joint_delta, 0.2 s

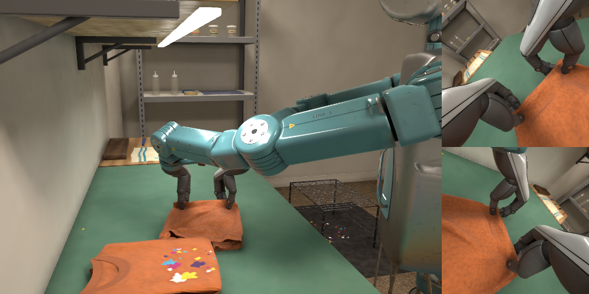R joints 83 -3 -93 72 45 -91 106, 543 37 19, -9 5 -99, 87 -47 -10, 5, tips 16 38 123, 21 58 125, 4 57 125. L joints 77 5 -49 31 70 -69 -54, 654 92 19, -4 10 -99, -38 92 11, 5, tips 16 -37 123, 21 -57 125, 4 -58 125. Torso joints 255. Base. Camera 147 879 414, 43 -87 -24, -90 -44 0

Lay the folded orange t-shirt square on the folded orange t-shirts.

R498498499502500498502495t502524489i499482492m500491496 L497505500505499499500495t503475489i499518493m500510497
